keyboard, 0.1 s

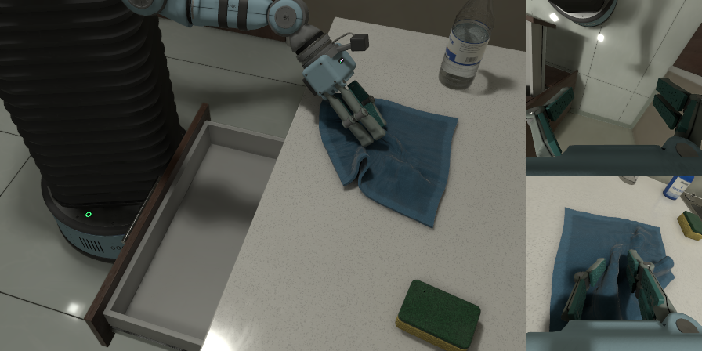R 172 708 650, 62 58 -53, -44 -30 -85, 41. L -45 774 1364, 0 100 0, -6 0 100, 120. Camera 1167, -2 79 61, 100 2 0

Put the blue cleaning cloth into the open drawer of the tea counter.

R> x7
